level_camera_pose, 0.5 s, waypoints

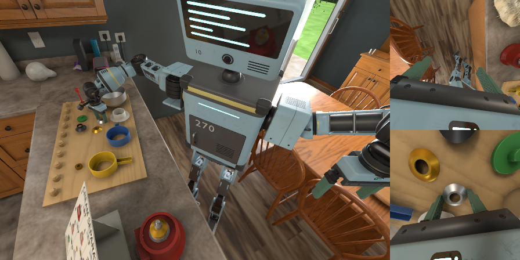R -538 773 872, 0 100 -1, -88 0 48, 57. L 392 409 222, 0 100 0, -100 0 -1, 110. Base. Camera 797, 4 69 72, 100 -6 0
R366693468500600499412500548057 L598602306500600500400500499110 B500500500

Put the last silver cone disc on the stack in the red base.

R369679455499600499410500543052
